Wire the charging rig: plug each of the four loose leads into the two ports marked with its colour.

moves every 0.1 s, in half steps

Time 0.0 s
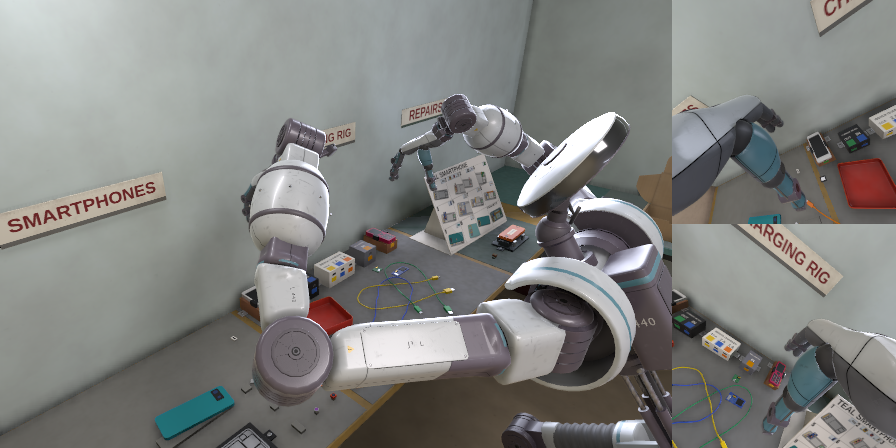C526 R565624586500600500423500564119t521486652i530630654m506630655e680618614 L467618499500600501577500436119t522514652i530370654m506370654e487623383

hold
R500496500 L500496500
R500490500e496500500 L502490501e498502510
R501480498e491498501 L502480501e497504512
R503472499e492490499 L500472500e499496514
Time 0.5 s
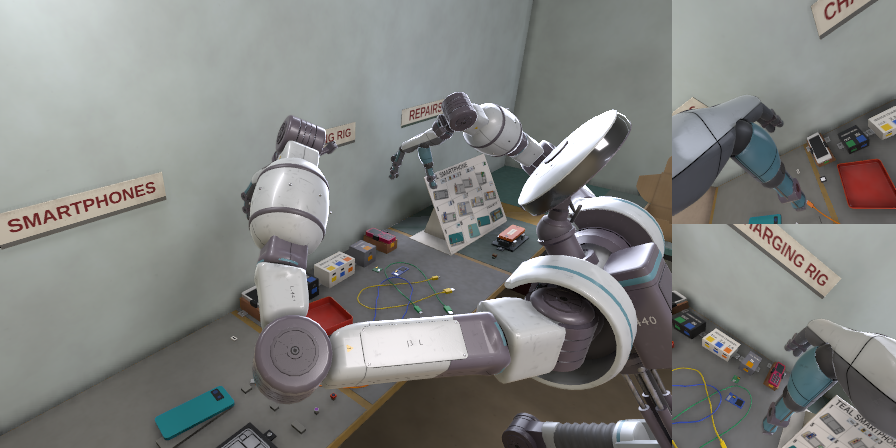C526 R565622586500600500423500564119t521486652i530630654m506630655e679618614 L467616500500600501577500436119t522514652i530370654m506370654e486623385

R502464501e493480497 L499464497e501486513
R500454500e495468496 L501452498e501474513
R501448498e491466496 L503448499e501472518
R501444498502500501500e489464496 L500444500e501470518
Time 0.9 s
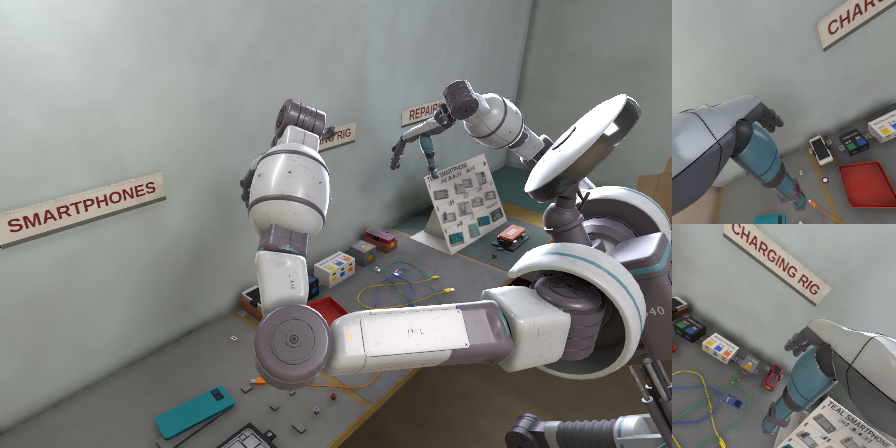C526 R565613586500600500423500564119t521486652i530630654m506630655e677612613 L467607499500600501577500436119t522514652i530370654m506370654e486619388

R498446499e493462497 L499446502e503466514
R499452502e497460497 L502450501e503464510
R500456500e497462497 L500456500499500502500e504466506
R500452500e497460497 L500454500e503466508
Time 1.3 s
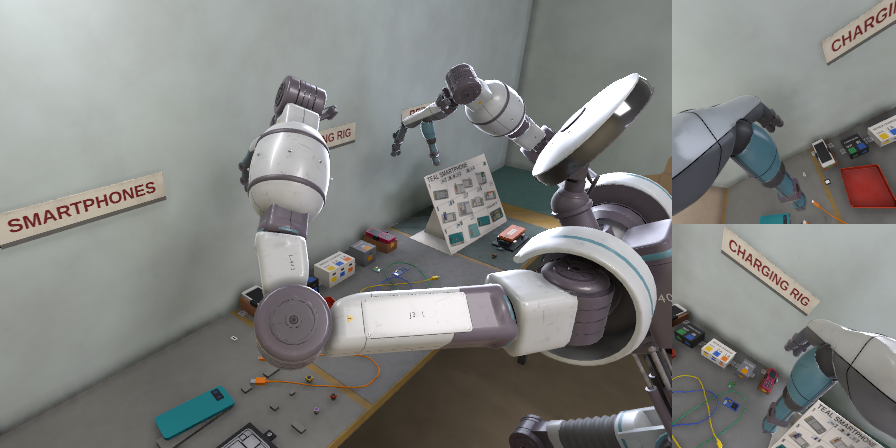C526 R565602586499600500423499564119t521486652i530630654m506630655e676605612 L467596499500600501577500436119t522514652i530370654m506370654e487612390

R500452500e498458495 L500452500e503462508
R500450500e500456496 L500450500e504460506
R500452500e500456496 L500450500e504458506
R500450500e501454496 L500450500502500501500e505458504
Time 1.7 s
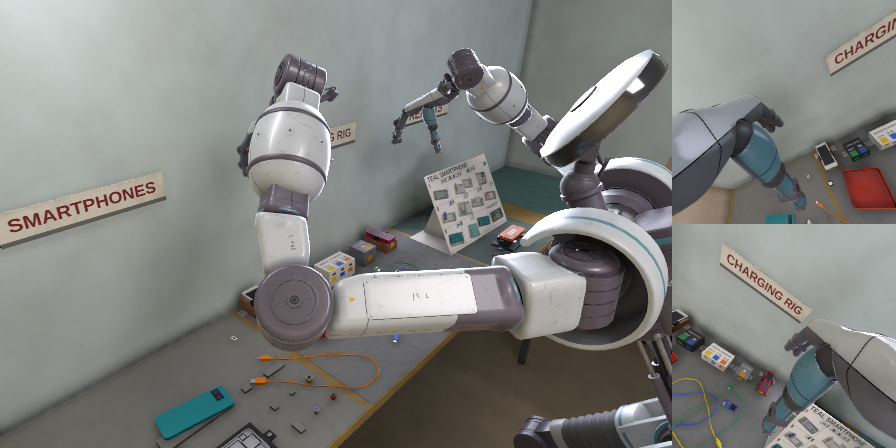C526 R565592586499600500423499564119t521486652i530630654m506630655e676596611 L467586499500600501577501436119t522514652i530370654m506370654e488603392

R500448500e502452494 L500448500e505458504
R501448498e502452494 L501448498e504456506
R501454498e502458494 L503454499e504460506
R500460500e504462495 L502460501e505462504
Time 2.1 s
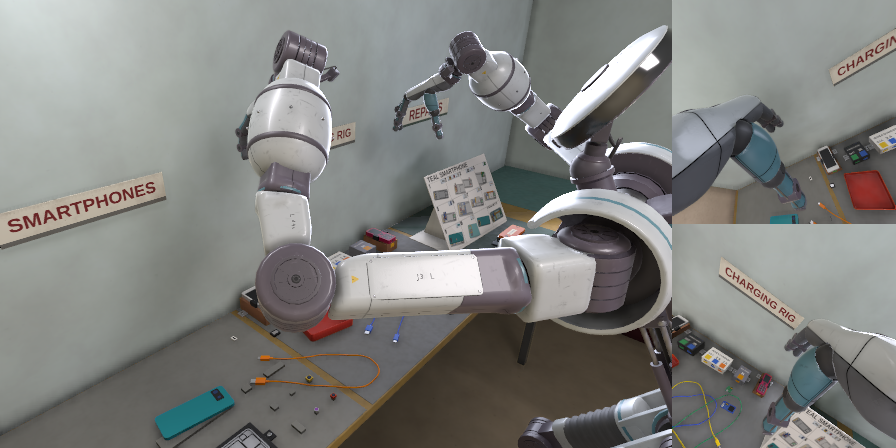C526 R565582586499600500423499564119t521486652i530630654m506630655e676586610 L467576499499600502577501436119t522514652i530370654m506370654e488595393

R500458500e505460493 L500458500e506460502
R500454500e505456493 L500454500e507458503
R501450498501500503500e507450492 L501450498e508454501
R501450498e507450492 L503450499e508454501
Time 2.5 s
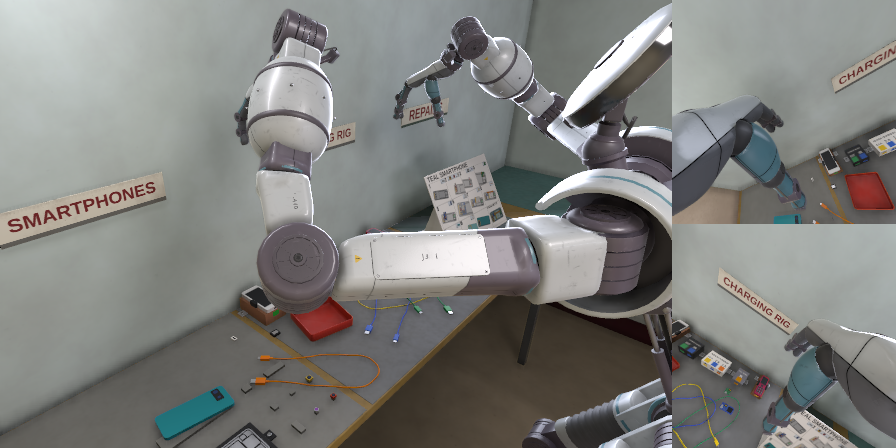C526 R565573586499600501423499564119t521486652i530630654m506630655e677577609 L467567499499600502577502436119t522514652i530370654m506370654e490586393

R503460499e507458492 L501460498e509462499
R503460499e506458491 L500460500e511462500
R500456500e509452488 L500456500e513458499
R500450500e510444487 L502450501e515452500
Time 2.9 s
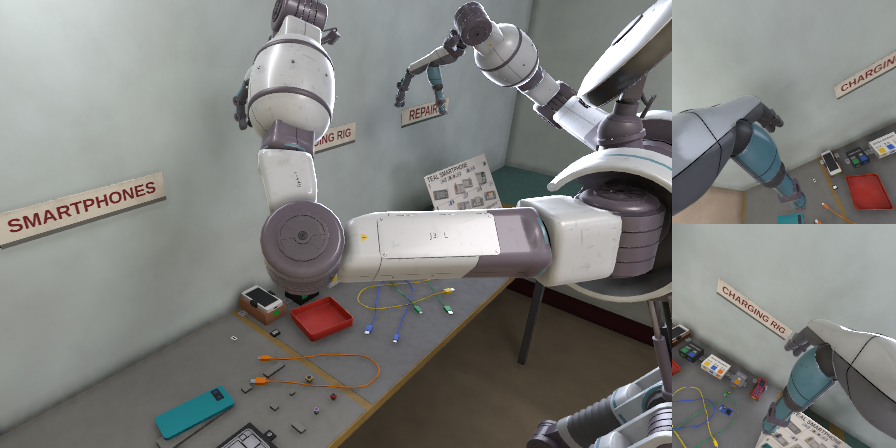C526 R566565586498600501423498564119t521486652i530630654m506630655e678568607 L467559499499600502577502436119t522514652i530370654m506370654e492578393

R500452500e510444485 L503452499e516452498
R501458498e510448485 L501458498e518456499
R500462500e511452483 L498462499e520460499
R499466502e514454482 L497466501e522462500
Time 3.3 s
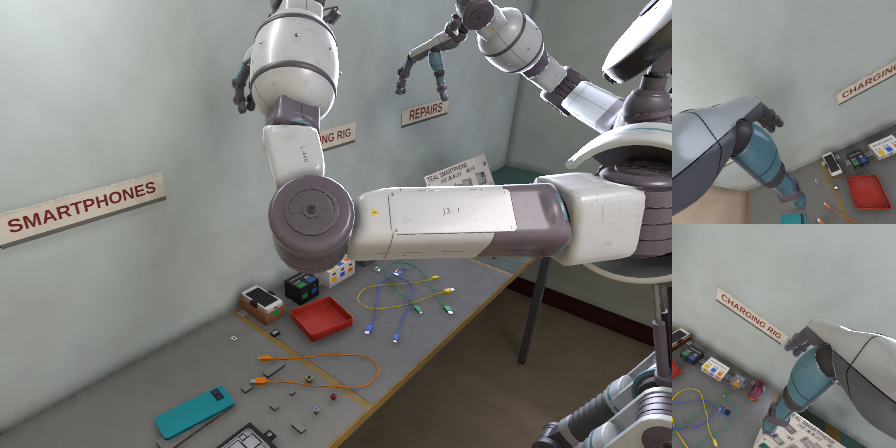C526 R566555586499600501423498564119t521486652i530630654m506630655e680557604 L468549498499600502577501436119t522514652i530370654m506370654e495569393

R497474503498500499500e514458480 L499476504e525466497
R497488503e512470481 L499490504e522478500
R497498503e504486489 L497500503498500499500e513494505
R497510503499500497500 L494512504e504508510
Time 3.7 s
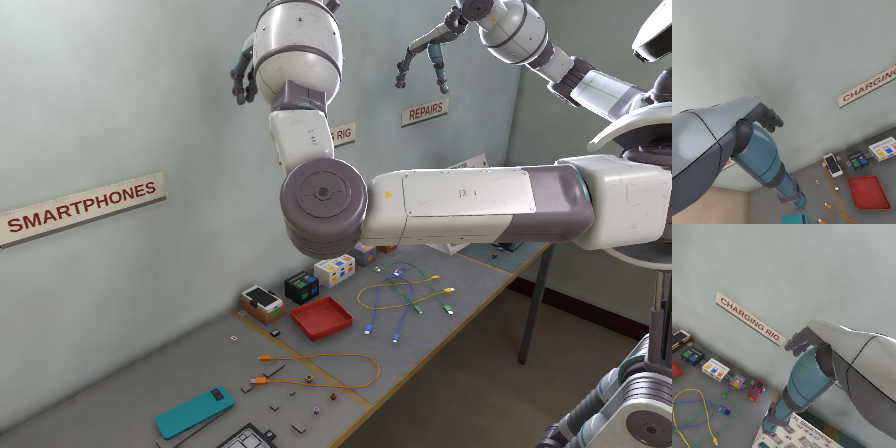C526 R565551586499600500423499564119t521486652i530630654m506630655e683551600 L467545499500600502577501436119t522514652i530370654m506370654e500564393

hold
hold
hold
hold
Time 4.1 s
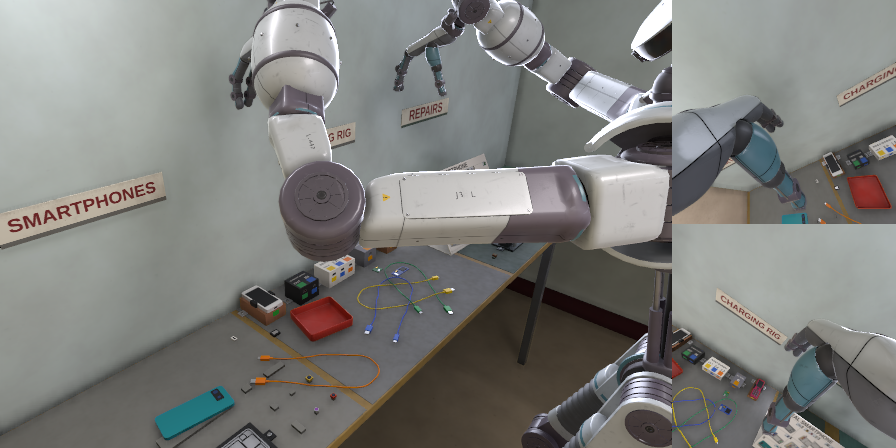C526 R564553587501600499423501564119t521486652i530630654m506630655e682551601 L466548500500600500577500436119t522514652i530370654m506370654e500565395

R503494497
B500502501
B501506504
B503513509
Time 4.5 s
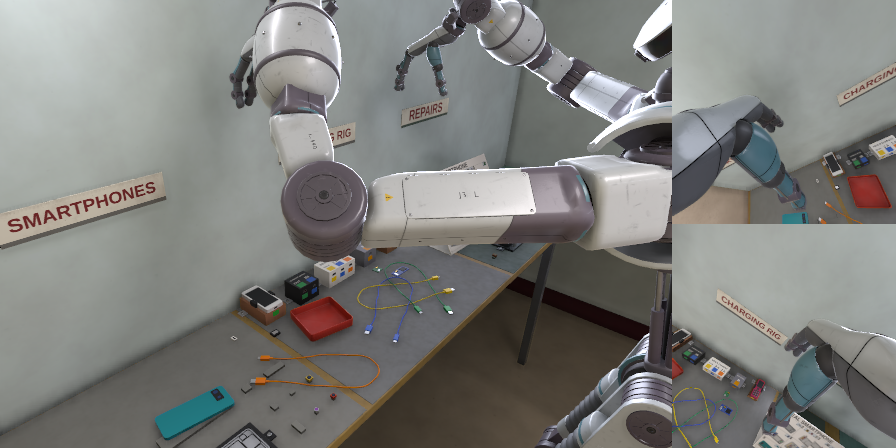C526 R564553586500600499423501564119t521486652i530630654m506630655e681551600 L466547499500600500577500436119t522514652i530370654m506370654e499565393

B505519513
B506525517
B506530520
B506534522
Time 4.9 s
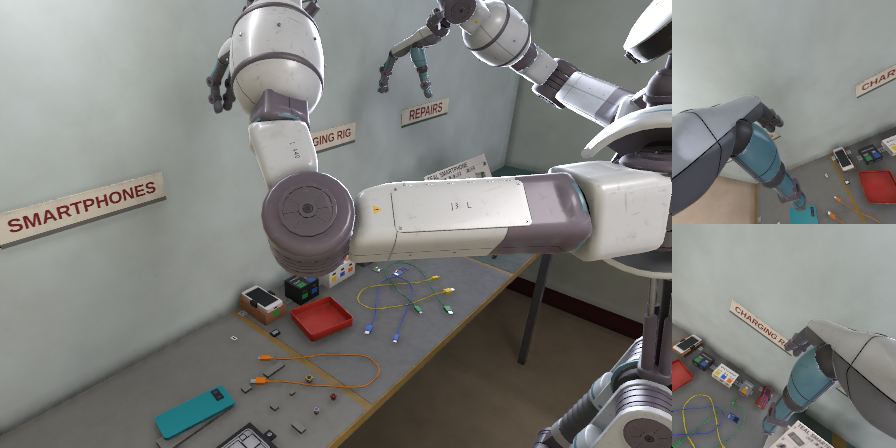C526 R550553576500600499420501560119t521486652i530630654m506630655e666551595 L456547484500600500580500440119t522514652i530370654m506370654e494565380

B507536524
B508537525
B508538526
B508538525
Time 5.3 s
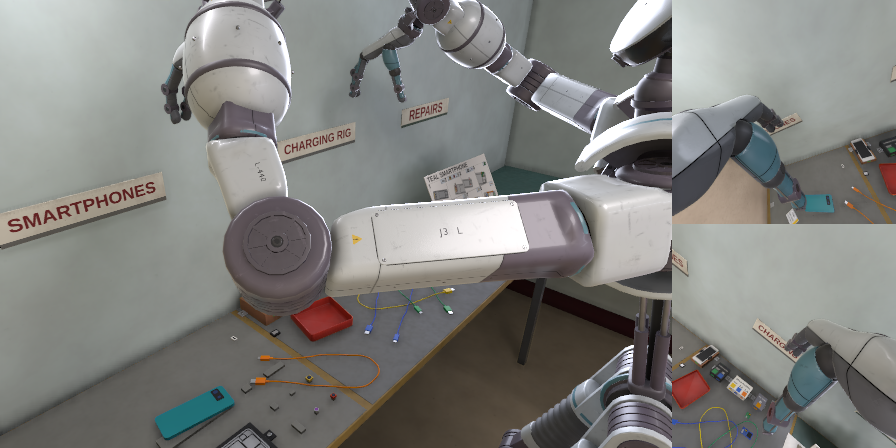C526 R529553558500600499416501555119t521486652i530630654m506630655e644551586 L442547460500600501584501445119t522514652i530370654m506370654e486565360

B507537524
B507534523
B506531521
B505526518
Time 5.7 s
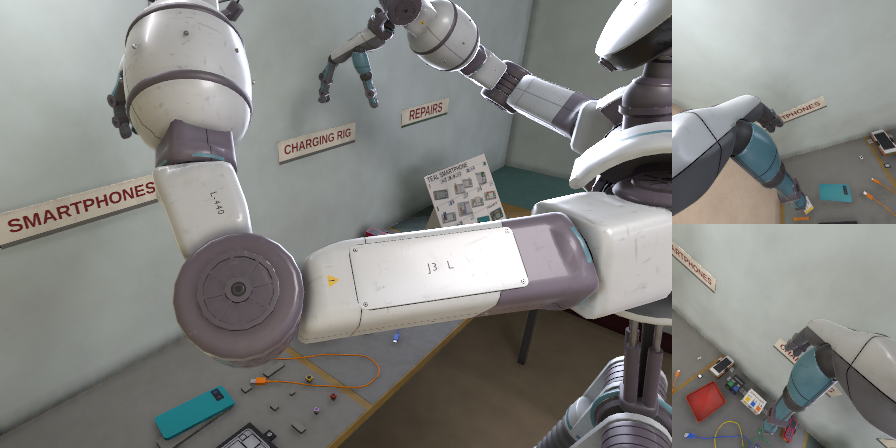C526 R509552540501600500413501549119t521486652i530630654m506630655e623551575 L429547436500600501587500451119t522514652i530370654m506370654e481565339

B504520514
B503514510
B502508505
hold
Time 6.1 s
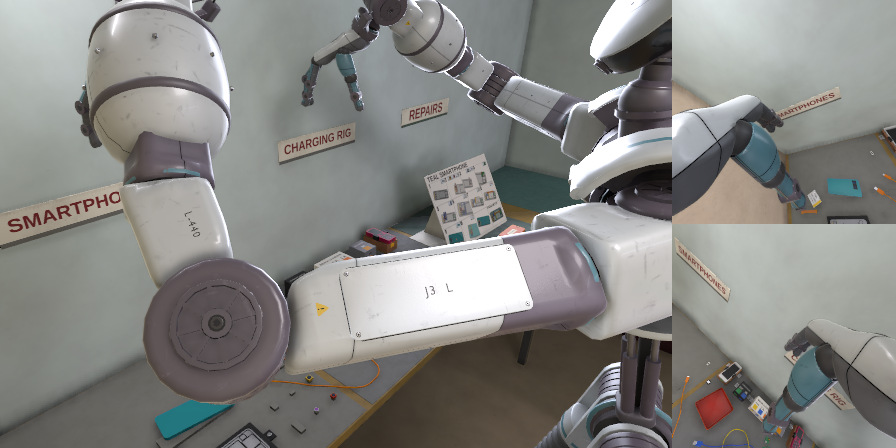C526 R501552531501600500411501546119t521486652i530630654m506630655e614551570 L424547425500600501589500454119t522514652i530370654m506370654e479565330

hold
hold
hold
hold
